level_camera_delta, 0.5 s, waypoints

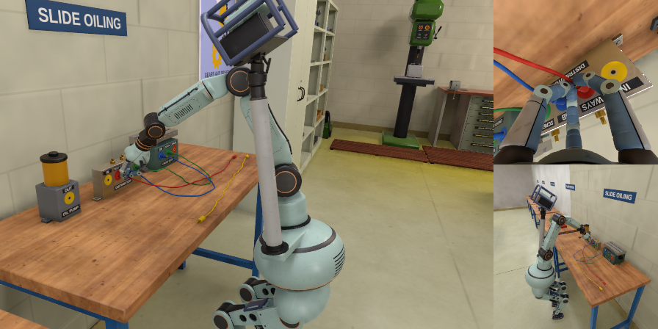R -445 496 1288, -52 84 19, -86 -50 -12, 7, tips 0 -10 149, 16 -6 143, -7 -4 145. Base. Camera 575, 2 32 95, 100 -5 0

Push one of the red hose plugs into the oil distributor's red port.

R512493497500500499523t500486498i505518505m488515502 B500500500
